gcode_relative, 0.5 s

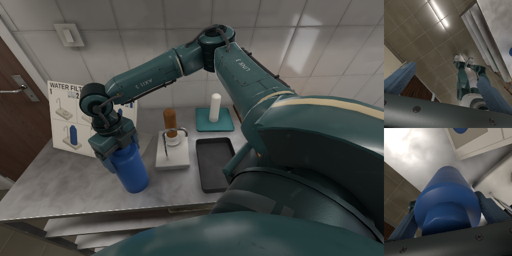R 438 -137 162, 0 0 -100, 26 -97 0, 92. L 403 377 520, 0 0 -100, 0 -100 0, 110. Base. Head -48 43. Camera 85 -62 559, 49 -54 -68, -74 -67 0

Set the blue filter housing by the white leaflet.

T1 G91 G1 X-0.7 Y0.7 Z-0.9 A0.0 B0.0 C0.0 S109.7
